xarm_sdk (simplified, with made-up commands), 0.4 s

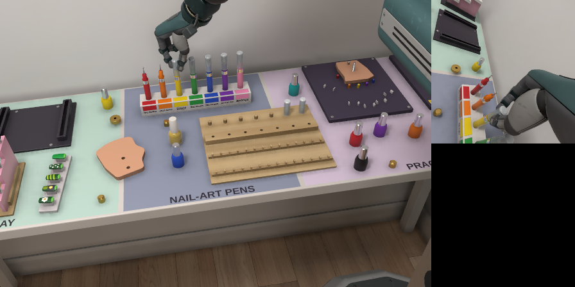R 481 469 117, 0 0 -100, 69 73 0, 2, tips 16 34 124, 16 58 126, 7 45 62. Base. Camera -391 500 674, 72 -9 -68, -17 -98 -5
arm.set_servo_cartesian([481.1, 469.3, 116.7, 179.9, 0.0, 136.7])
arm.set_gripper_position(22)
arm.move_thumb(15.5, 34.1, 124.4)
arm.move_index(15.8, 57.9, 125.5)
arm.move_middle(6.6, 45.3, 62.5)
base.move(0.0, 0.0, 0.0)

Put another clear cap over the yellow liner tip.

arm.set_servo_cartesian([481.0, 469.2, 116.8, 179.9, 0.1, 136.6])
arm.set_gripper_position(72)
arm.move_thumb(15.6, 29.4, 124.3)
arm.move_index(15.8, 62.6, 125.6)
arm.move_middle(6.6, 45.3, 62.3)
